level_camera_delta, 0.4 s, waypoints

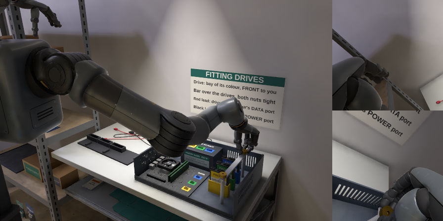R 285 508 940, 0 100 1, 82 0 57, 14, tips 16 30 123, 25 59 123, 6 62 125, -13 41 62. L -501 45 1183, 8 97 25, -48 26 -84, 96, tips 17 13 122, 29 -106 123, 6 -107 125, -18 -107 121. Base. Camera 636, -1 34 94, 100 3 0

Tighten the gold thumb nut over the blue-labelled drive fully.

R502500500499562500486t504523492i499493497m500485493r500501495 L500500500 B500500500
